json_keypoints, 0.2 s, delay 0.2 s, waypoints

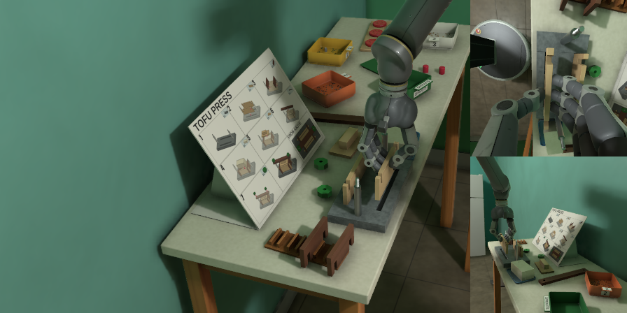R 465 -3 116, 5 6 -100, 99 12 5, 4, tips 0 -16 175, 30 12 178, 0 12 178, -30 12 178. Base. Camera -20 1197 1015, 51 -66 -55, -83 -54 -12
{"arm": {"points": [458.7, -10.1, 235.3, 452.4, -4.9, 114.9, 476.6, -1.9, 116.3], "thumb": [0.0, -16.1, 175.1], "index": [30.3, 11.6, 177.8], "middle": [0.0, 11.6, 177.8], "ring": [-30.3, 11.6, 177.7]}, "base": [0.0, 0.0, 0.000]}

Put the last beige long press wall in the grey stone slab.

{"arm": {"points": [459.1, -10.9, 222.8, 455.9, -7.2, 102.5, 475.7, -5.0, 103.6], "thumb": [0.0, 9.0, 162.3], "index": [30.3, -0.9, 172.5], "middle": [0.0, -1.2, 172.3], "ring": [-30.3, -1.1, 172.2]}, "base": [0.8, 0.0, 0.000]}
